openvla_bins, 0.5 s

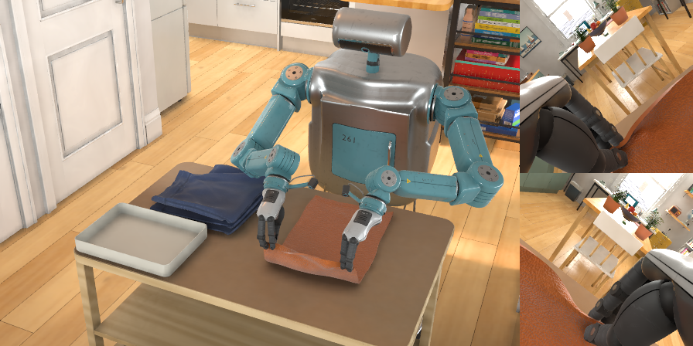R 26 179 1660, -3 98 22, -41 19 -89, 2, tips 15 29 124, 21 45 124, 4 48 125. L 206 219 1585, -18 94 28, 41 -18 89, 1, tips 15 -31 124, 21 -48 125, 5 -47 126. Base. Camera 1829, 0 -88 -47

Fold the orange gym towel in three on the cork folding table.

128 128 128 128 128 128 0 128 128 128 128 128 128 128 128 128 128 128 128 128 128 128 0 128 128 128 128 128 128 128 128 128 54 128 128
